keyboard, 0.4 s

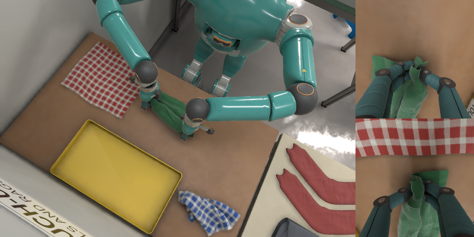R -53 852 355, 1 100 0, 50 0 87, 0, tips 0 -7 142, 12 8 144, -12 10 145. L 98 853 236, -1 100 0, -50 0 -87, 0, tips 0 7 142, 12 -8 145, -12 -7 144. Base. Camera 1669, 6 95 32, 100 -7 0

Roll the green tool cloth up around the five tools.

R> a5 r30 s10 i1 e1 l1 L> d1 r29 s2 i1 e2
